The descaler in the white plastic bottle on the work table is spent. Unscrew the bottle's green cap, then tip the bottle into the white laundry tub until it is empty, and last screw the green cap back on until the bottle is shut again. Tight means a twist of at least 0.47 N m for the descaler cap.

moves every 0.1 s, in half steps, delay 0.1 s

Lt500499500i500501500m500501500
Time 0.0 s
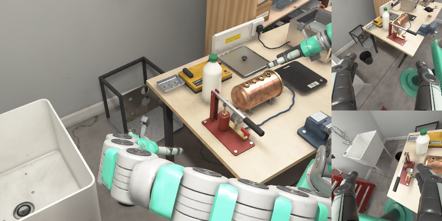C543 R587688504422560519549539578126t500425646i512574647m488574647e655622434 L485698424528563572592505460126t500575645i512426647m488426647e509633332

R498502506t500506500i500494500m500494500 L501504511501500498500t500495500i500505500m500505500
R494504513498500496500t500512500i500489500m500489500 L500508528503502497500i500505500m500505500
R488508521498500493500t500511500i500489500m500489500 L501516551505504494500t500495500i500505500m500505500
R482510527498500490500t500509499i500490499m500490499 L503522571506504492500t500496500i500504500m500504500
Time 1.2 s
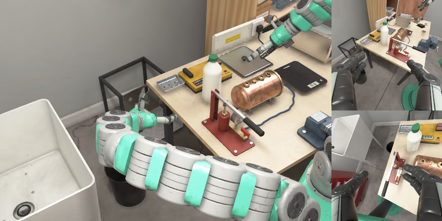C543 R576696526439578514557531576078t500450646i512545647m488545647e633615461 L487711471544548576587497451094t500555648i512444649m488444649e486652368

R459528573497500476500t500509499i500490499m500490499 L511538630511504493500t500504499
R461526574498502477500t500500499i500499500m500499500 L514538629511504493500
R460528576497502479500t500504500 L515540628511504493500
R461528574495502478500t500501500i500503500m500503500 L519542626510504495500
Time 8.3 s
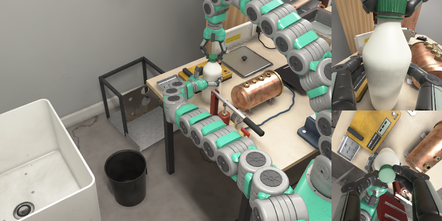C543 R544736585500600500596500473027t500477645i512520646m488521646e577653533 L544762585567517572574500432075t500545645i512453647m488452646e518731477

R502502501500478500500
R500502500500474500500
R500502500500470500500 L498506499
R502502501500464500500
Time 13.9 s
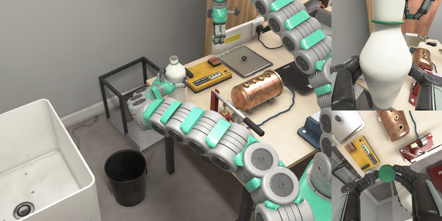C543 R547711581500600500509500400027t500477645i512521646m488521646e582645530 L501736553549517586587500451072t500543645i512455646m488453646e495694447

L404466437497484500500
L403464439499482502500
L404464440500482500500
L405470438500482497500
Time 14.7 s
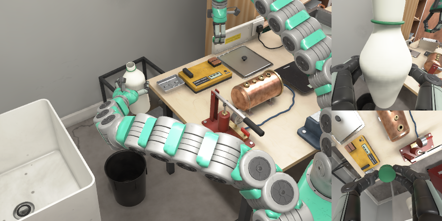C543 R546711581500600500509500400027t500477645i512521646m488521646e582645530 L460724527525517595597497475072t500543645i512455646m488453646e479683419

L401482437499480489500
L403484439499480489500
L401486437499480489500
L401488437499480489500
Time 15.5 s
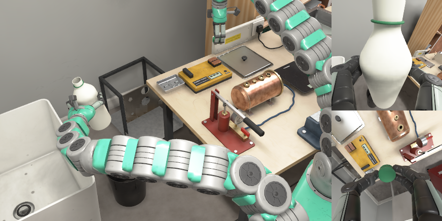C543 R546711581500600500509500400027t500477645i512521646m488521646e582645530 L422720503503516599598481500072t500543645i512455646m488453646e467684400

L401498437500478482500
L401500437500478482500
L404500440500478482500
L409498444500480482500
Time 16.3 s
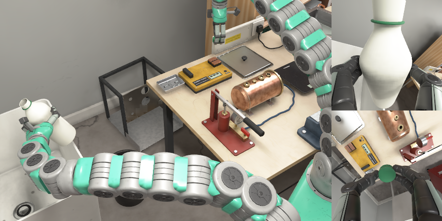C543 R547711581500600500509500400027t500477645i512521646m488521646e582645530 L384720480481517597588459525072t500543645i512455646m488452646e455691391

hold
hold
L500498500503498487500
L500500500506496474500
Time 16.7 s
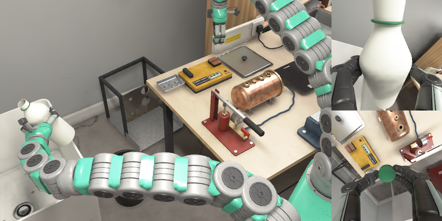C543 R546711581500600500509500400027t500477645i512521646m488521646e582645530 L384720480480517596587458526072t500543645i512455646m488452646e455691391

L498502499508492462500
L498506499510490451500
L501514498514492444500
L503522500513492441500
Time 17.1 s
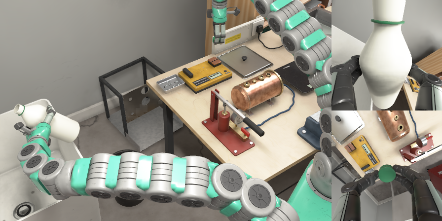C543 R546711581500600500509500400027t500477645i512521646m488521646e582645530 L384721480479517596573438527072t500543645i512455646m488452646e454690390

L500526497513490441500
L500524500512490442500t500460489m500537494
L498522499512492445500
L500520500511492449500
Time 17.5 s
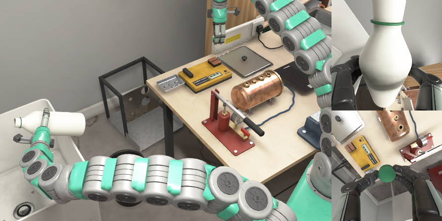C543 R546711581500600500509500400027t500477645i512521646m488521646e582645530 L384727480479516597536409523072t500542645i512454646m488452647e452692389

L501518498512494455500
L503516500509494458500t500458487i500536493m500538493
L500516497508494462500
L500514500507494464500
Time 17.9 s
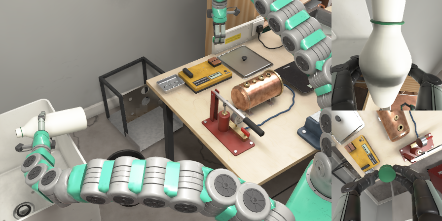C543 R546711581500600500509500400027t500477645i512521646m488521646e582645530 L384731480480515597506402517072t500542645i512454646m488452647e451694389

L502516501508496465500
L502514501508496465500
L500510497508496465500
L500502497508496465500
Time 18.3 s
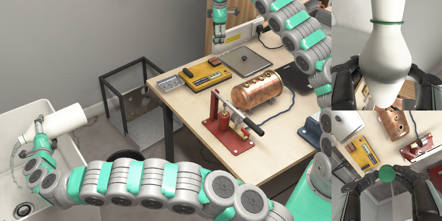C543 R546711581500600500509500400027t500477645i512521646m488521646e582645530 L384735480480514597482402511072t500542645i512454646m488452647e450696389

L500500500507494467500
L500500500507494467500
L500500500507496467500
L498500499507496467500
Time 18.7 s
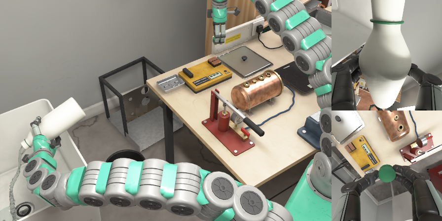C543 R546711581500600500509500400027t500477645i512521646m488521646e582645530 L384735480480514597459409504072t500542645i512454646m488452647e450696389

L500500500507496467500
L501500498507496467500
L500500500506496465500
L502500501506496465500
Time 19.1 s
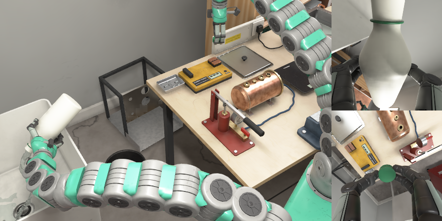C543 R546711581500600500509500400027t500477645i512521646m488521646e582645530 L384735479480514597438421498072t500542645i512454646m488452647e449696388

L500500500506494468500
L498502499506494468500
L500500500506496468500
L501502498506496471500
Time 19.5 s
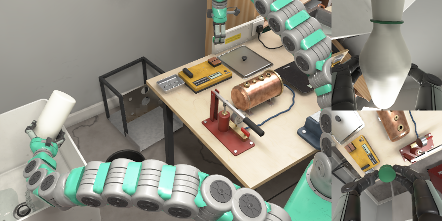C543 R546711581500600500509500400027t500477645i512521646m488521646e582645530 L384736480480514597422438493072t500542645i512454646m488452647e449696388

L502500501505498478500
L500502500503498484500
hold
hold
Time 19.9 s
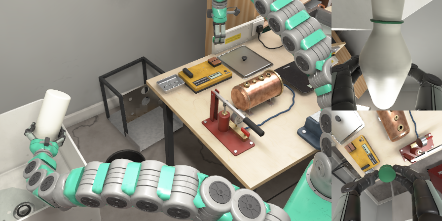C543 R546711581500600500509500400027t500477645i512521646m488521646e582645530 L384736480480514597414451489072t500542645i512454646m488452647e448696388

hold
hold
hold
hold
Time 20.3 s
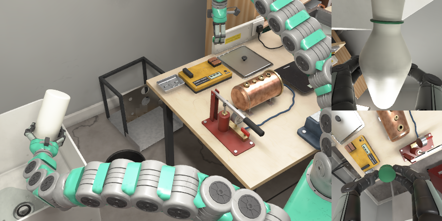C543 R546711581500600500509500400027t500477645i512521646m488521646e582645530 L384736480480514597414451489072t500542645i512454646m488452647e448696388

hold
hold
hold
hold
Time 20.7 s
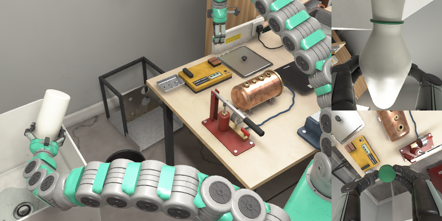C543 R546711581500600500509500400027t500477645i512521646m488521646e582645530 L384736480480514597414451489072t500542645i512454646m488452647e448696388

hold
hold
hold
hold
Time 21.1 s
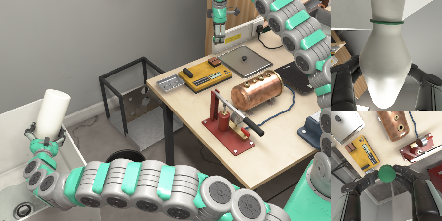C543 R546711581500600500509500400027t500477645i512521646m488521646e582645530 L384736480480514597414451489072t500542645i512454646m488452647e448696388

hold
hold
hold
hold
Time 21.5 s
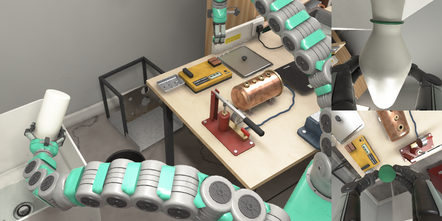C543 R546711581500600500509500400027t500477645i512521646m488521646e582645530 L384736480480514597414451489072t500542645i512454646m488452647e448696388

hold
hold
hold
hold
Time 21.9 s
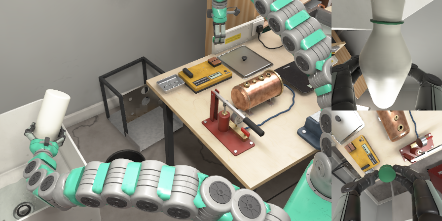C543 R546711581500600500509500400027t500477645i512521646m488521646e582645530 L384736480480514597414451489072t500542645i512454646m488452647e448696388

hold
hold
hold
Rt500526490i500477490m500479492
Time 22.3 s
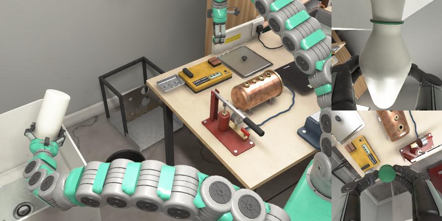C543 R546711581500600500509500400027t500477645i512521646m488521646e582645530 L384736480480514597414451489072t500542645i512454646m488452647e448696388

hold
L500498500499500504500
L503492500496502517500
L506486502493506533500
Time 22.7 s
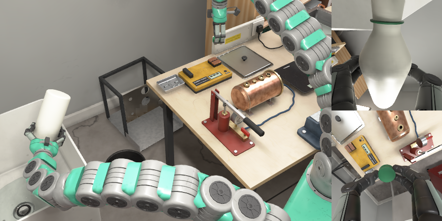C543 R546711581500600500509500400027t500476645i512520646m488521646e582645530 L384736480480514597415448490072t500542645i512454646m488452647e448696388

L509482505490508549500
L512478508488510561500
L515474510486510566500
L515474510486512569500
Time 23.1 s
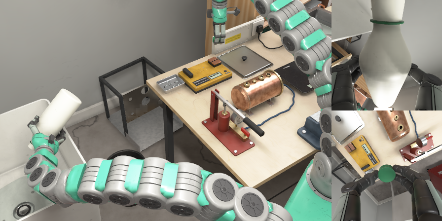C543 R547711581500600500509500400027t500476645i512520646m488521646e582645530 L386732481480514597439421499072t500542645i512454646m488452647e450693388

L520474514486512569500
L520476514487512571500
L524474515487512571500
L529478519487514571500
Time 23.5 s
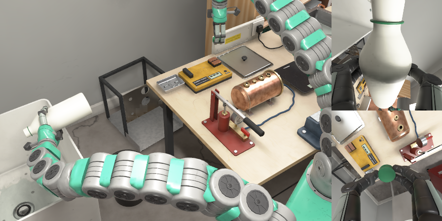C543 R547711581500600500509500400027t500476645i512520646m488521646e582645530 L390727483481514597479403510072t500542645i512454646m488452647e453689389

L534478521489516569500
L549480531490518568500
L570480544493522567500
L588482556493526567500
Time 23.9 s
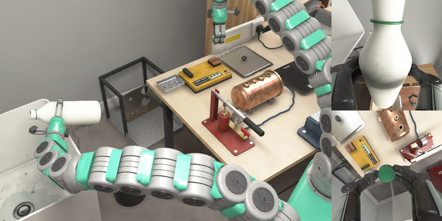C543 R547711581500600500509500400027t500476645i512520646m488521646e582645530 L399722489486513598535408518072t500542645i512454646m488452647e457685391

L603486567494530566500
L611490570495532561500
L615494574496532557500
L615496574496532554500
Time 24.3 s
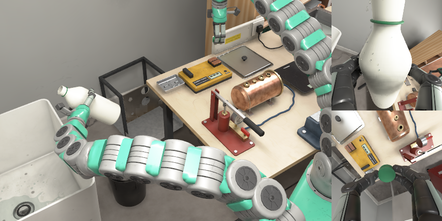C543 R546711581500600500509500400027t500476645i512520646m488521646e582645530 L421720502500514599575434509072t500542645i512454646m488452647e464681397

L615502574498530548500
L614508573499530544500
L615514574500528537500
L614520573500528531500
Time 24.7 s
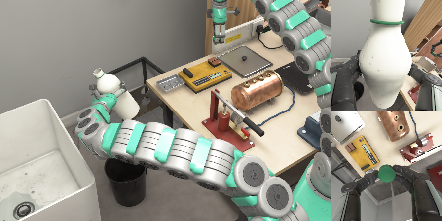C543 R546711581500600500509500400027t500476645i512520646m488521646e582645530 L445721518516518597593464492072t500542645i512454646m488452647e472678408

L614524573501526527500
L612526571501526524500
L612528571502526520500
L611532570501524517500e539512578
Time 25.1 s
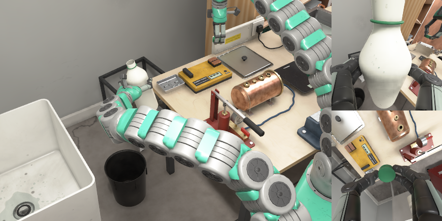C543 R547711581500600500509500400027t500476645i512520646m488521646e582645530 L467725531528521594595480476072t500542645i512454646m488452647e480679421

L611534570504524514500e541518579
L611536570502524513500
L612536571501524511500
L611538573502522510500
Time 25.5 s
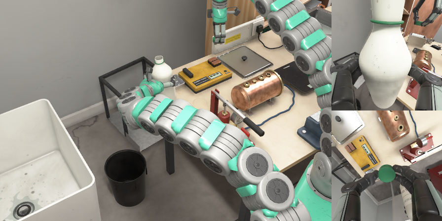C543 R547711581500600500509500400027t500476645i512520646m488521646e582645530 L493733547543524587590492457072t500542645i512454646m488452647e488683437

R500500500 L612538571504522508500
L611536573502520507500
L609534576501520508500
L607534578500518506500
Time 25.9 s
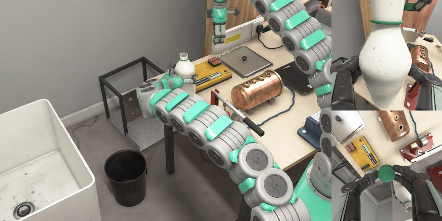C543 R546711581500600500509500400027t500476645i512520646m488521646e582645530 L513740561554526580583497445072t500542645i512454646m488452647e499691454

L603532579502514504500
L593532576500510503500
L581528568500510500500
L560526556501506498500
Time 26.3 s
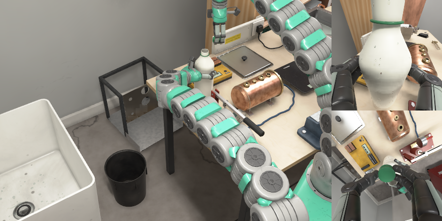C543 R547711581500600500509500400027t500476645i512520646m488521646e582645530 L537747578563529572575500434072t500542645i512454646m488452647e511703470

L539532538501502498500
L522528521501500498500
L507526511
L502516504
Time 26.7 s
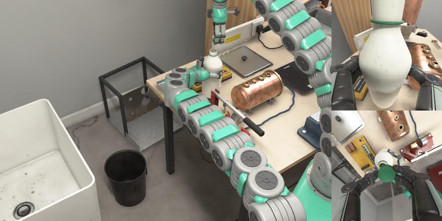C543 R547711581500600500509500400027t500476645i512520646m488521646e582645530 L545753585566529570573500431072t500542645i512454646m488452647e517716477

L499506502
hold
hold
hold
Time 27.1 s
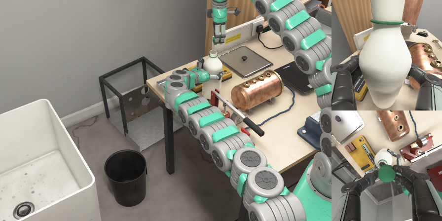C543 R547711581500600500509500400027t500476645i512520646m488521646e582645530 L546755585566528570573500432072t500542645i512454646m488452647e517718478

R497514503 L500506500
R495530506 L500514500
R494548510 L502522501
R492558512t500527488i500478491m500480492 L502526501502500501500
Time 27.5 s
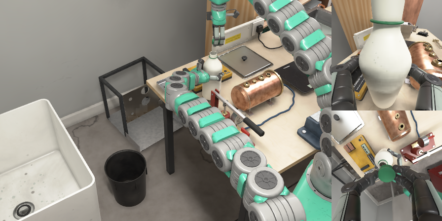C543 R546715582500600500509500400027t500476645i512520646m488521646e582646530 L546757585565528570573500432072t500542645i512454646m488452647e517719478

R491558514t500529487i500477490m500479491 L500524500
R494550510t500533485i500474489m500476490 L500518500
R495538509t500536481i500471486m500473488 L500514500
R496526505t500537480i500470486m500472487 L500510500
